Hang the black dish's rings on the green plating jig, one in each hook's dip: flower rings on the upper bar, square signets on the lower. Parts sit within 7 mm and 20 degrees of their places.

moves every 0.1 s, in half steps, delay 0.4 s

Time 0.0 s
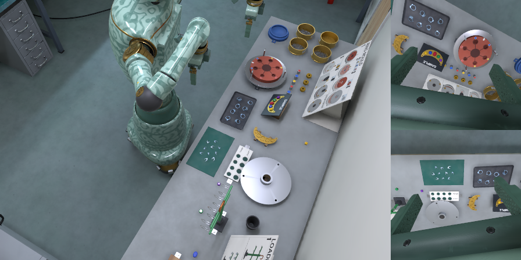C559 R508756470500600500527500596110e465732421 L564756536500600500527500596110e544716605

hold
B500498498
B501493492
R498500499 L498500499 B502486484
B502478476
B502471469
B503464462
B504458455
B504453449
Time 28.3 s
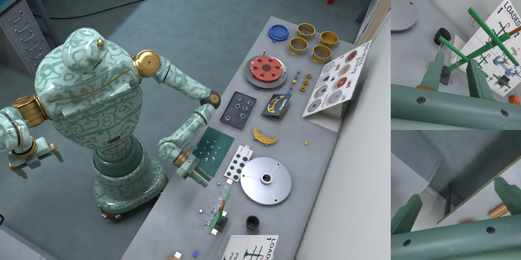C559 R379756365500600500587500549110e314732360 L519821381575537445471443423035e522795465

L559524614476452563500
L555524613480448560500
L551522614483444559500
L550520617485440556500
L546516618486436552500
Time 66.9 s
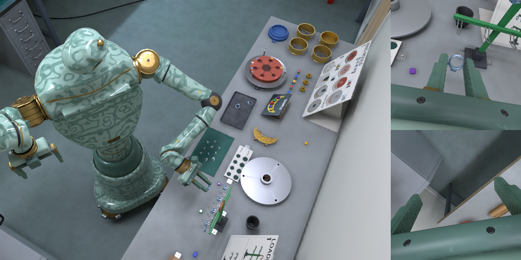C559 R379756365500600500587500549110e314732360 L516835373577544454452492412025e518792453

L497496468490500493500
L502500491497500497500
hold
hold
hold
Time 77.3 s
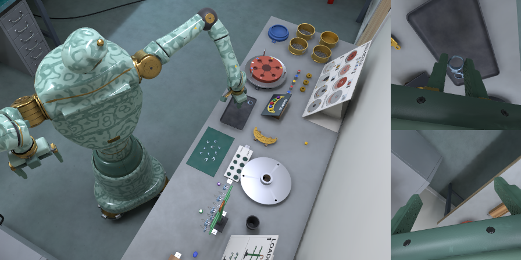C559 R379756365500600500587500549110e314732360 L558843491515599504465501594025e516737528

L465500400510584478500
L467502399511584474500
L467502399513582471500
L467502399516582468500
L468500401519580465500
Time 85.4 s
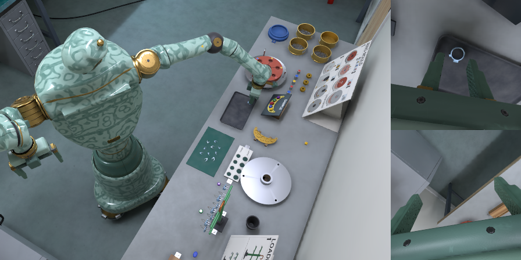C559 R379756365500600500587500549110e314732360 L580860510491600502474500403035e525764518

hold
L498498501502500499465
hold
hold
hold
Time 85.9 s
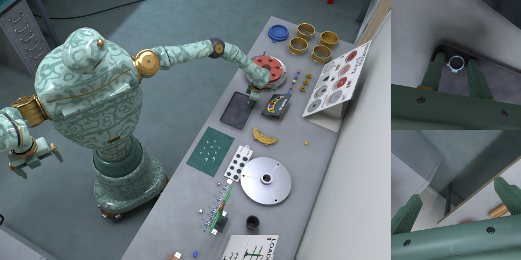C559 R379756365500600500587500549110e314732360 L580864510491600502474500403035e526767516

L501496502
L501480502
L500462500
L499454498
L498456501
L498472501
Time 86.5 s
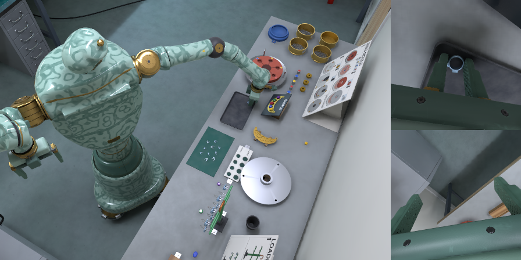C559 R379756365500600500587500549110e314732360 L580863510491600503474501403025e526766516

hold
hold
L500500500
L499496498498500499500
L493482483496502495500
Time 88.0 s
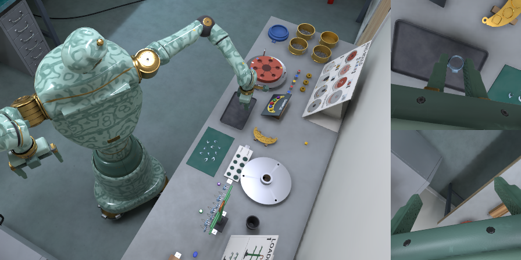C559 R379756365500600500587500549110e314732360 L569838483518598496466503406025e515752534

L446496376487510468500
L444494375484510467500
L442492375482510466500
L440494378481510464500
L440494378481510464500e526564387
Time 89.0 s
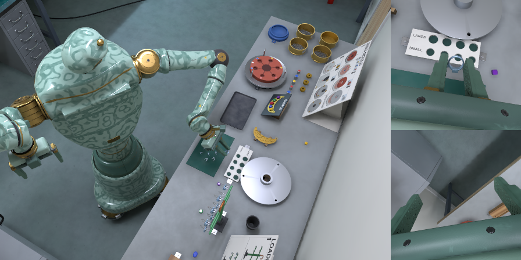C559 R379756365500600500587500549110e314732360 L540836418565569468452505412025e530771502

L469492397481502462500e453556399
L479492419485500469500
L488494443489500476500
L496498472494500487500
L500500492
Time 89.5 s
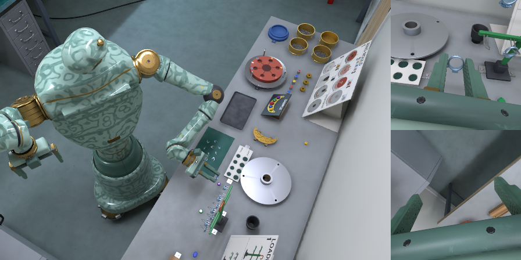C559 R379756365500600500587500549110e314732360 L527834387583534456451507413025e525790469

hold
hold
hold
hold
L503500503
hold
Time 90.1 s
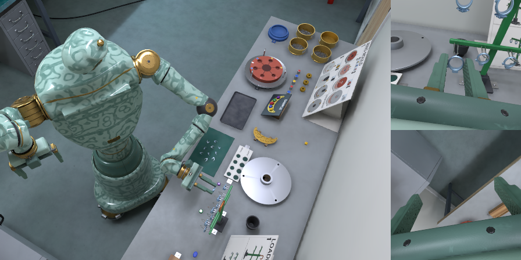C559 R379756365500600500587500549110e314732360 L525833376587519454452508413025e518796456

L501500502
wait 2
L512498492504500499500
L523498485505502496500
L529502484505502496500
L527506486
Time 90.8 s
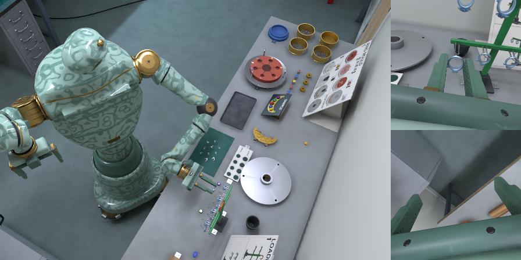C559 R379756365500600500587500549110e314732360 L525833377587519454452508413025e518796457

L524508489
L518510491
L512510492
L507510496
L502508499
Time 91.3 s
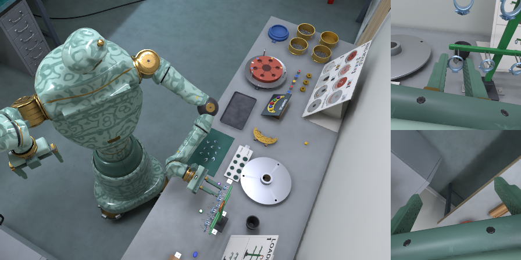C559 R379756365500600500587500549110e314732360 L531834373587519454452512413025e519794455

hold
hold
L500502500501502502500
L500504500
hold
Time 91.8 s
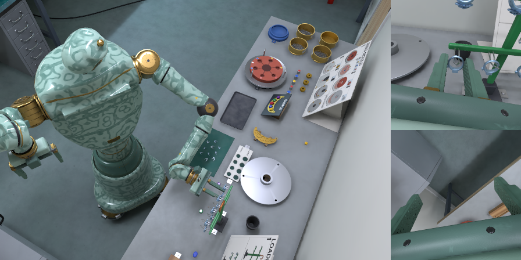C559 R379756365500600500587500549110e314732360 L534837372587518454452512413025e518793454

L498504501501500502511
hold
L500502500
hold
L497498503
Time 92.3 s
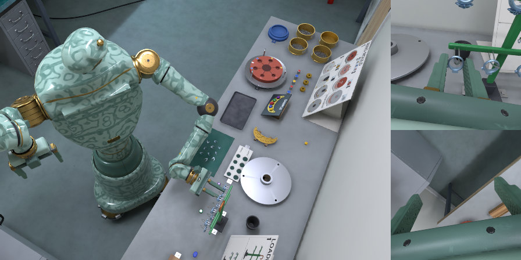C559 R379756365500600500587500549110e314732360 L534837372586518453451511414025e518793454

L482494511
L465490522
L457486537e502510520
L456482552e507510531
L470476569e514508548
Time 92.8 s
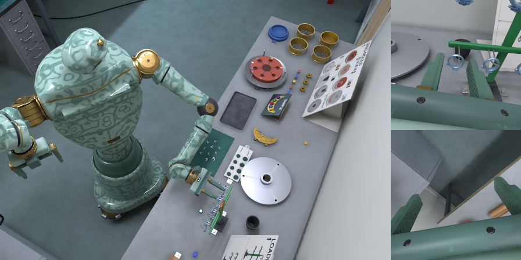C559 R379756365500600500587500549110e314732360 L533837372586519453451511414036e518793454

L483476578e517506560
L492476573e516502558
L494480558e513500546
L495488535
L499496513
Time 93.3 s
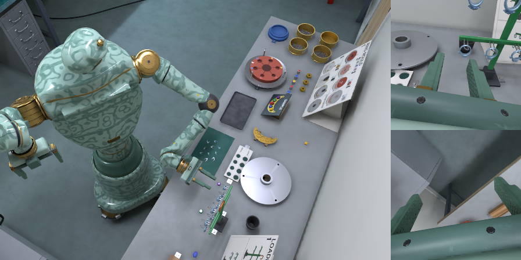C559 R379756365500600500587500549110e314732360 L523833385586520453450511414036e520796461

hold
hold
hold
hold
hold
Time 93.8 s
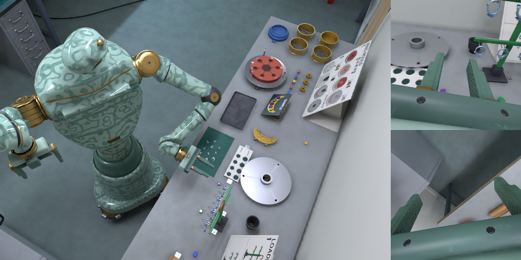C559 R379756365500600500587500549110e314732360 L522830395586520453450511414036e522796471

hold
hold
hold
hold
hold
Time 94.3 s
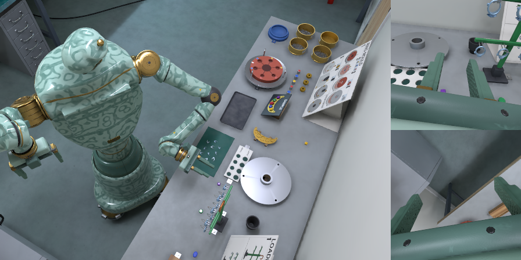C559 R379756365500600500587500549110e314732360 L522830395586519453451511414036e522796471

hold
hold
hold
hold
hold
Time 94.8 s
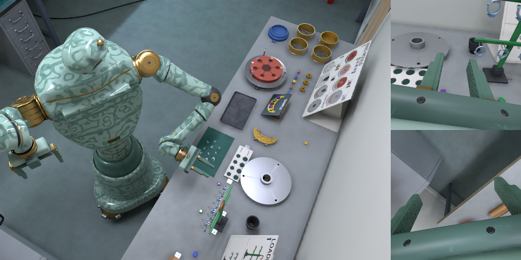C559 R379756365500600500587500549110e314732360 L522830395586519453451511414036e522796471

done
